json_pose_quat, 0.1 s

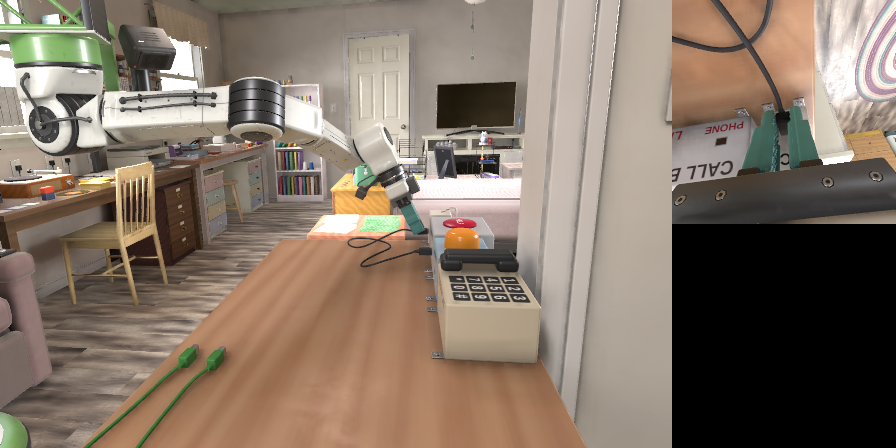R 1039 -21 894, 40 -18 -90, 42 91 0, 15. Base. Camera 583 -980 1171, 25 94 -24, 96 -27 -3
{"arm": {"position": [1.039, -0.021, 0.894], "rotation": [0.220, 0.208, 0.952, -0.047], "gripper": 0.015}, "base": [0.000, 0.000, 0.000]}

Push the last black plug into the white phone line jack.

{"arm": {"position": [1.049, -0.027, 0.894], "rotation": [0.233, 0.208, 0.949, -0.048], "gripper": 0.000}}
